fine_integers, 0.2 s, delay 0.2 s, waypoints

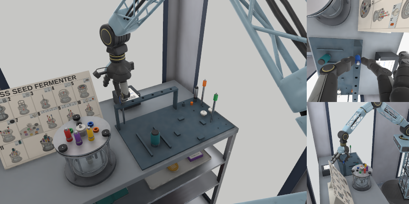R 773 308 183, 4 2 -100, 94 35 5, 12, tips 0 -19 175, 30 117 163, 0 17 177, -30 119 162. Camera 2 285 690, 81 -12 -58, -16 -99 -1
77293,30760,18283,17837,25578,620,1222,0,-1878,17538,3034,11704,16338,0,1674,17736,-3034,11879,16158

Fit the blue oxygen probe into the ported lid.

77279,30767,25284,17865,25545,652,0,0,-571,16993,3034,10458,17173,0,-357,16833,-3034,10611,17004
